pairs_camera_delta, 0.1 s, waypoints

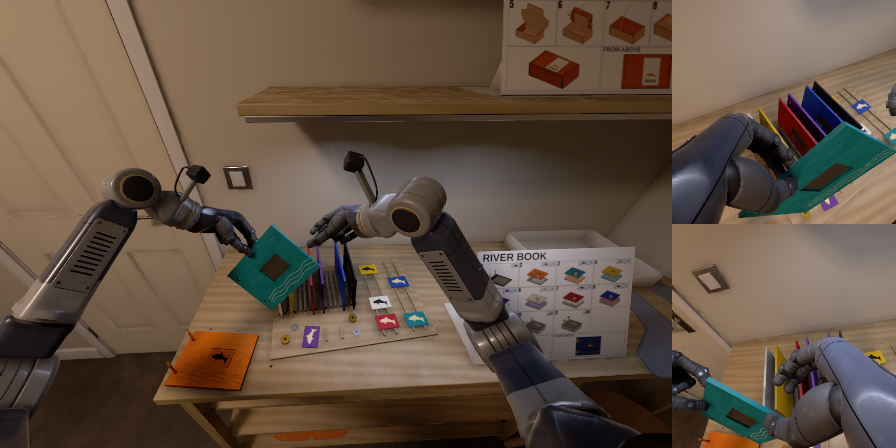R -44 29 505, -79 52 33, 13 -38 91, 29, tips 15 25 125, 24 69 126, 6 69 125, -10 40 67, -22 39 60. L -194 59 539, 54 80 25, -14 38 -92, 1, tips 15 -39 124, 24 -55 125, 6 -55 124, -10 -43 56, -22 -42 51. Base. Camera 665, 0 -82 -57

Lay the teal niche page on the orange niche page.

R: position x=+1 y=+0 z=+0 rotation rx=+0.3 ry=-0.3 rz=-0.3 grip=-1 thumb thumb_x=+0 thumb_y=+0 thumb_z=+0 index index_x=+0 index_y=+0 index_z=+0 middle middle_x=+0 middle_y=+0 middle_z=+0 ring ring_x=+0 ring_y=+0 ring_z=+0 little little_x=+0 little_y=+0 little_z=+0 | L: position x=+0 y=+0 z=+1 rotation rx=-0.1 ry=+0.1 rz=-0.1 grip=-1 thumb thumb_x=+1 thumb_y=-17 thumb_z=-7 index index_x=-2 index_y=+10 index_z=-4 middle middle_x=+0 middle_y=+7 middle_z=-3 ring ring_x=+0 ring_y=+0 ring_z=+0 little little_x=+0 little_y=+0 little_z=+0 | base forward=+0 left=+0 turn_left=+0.0
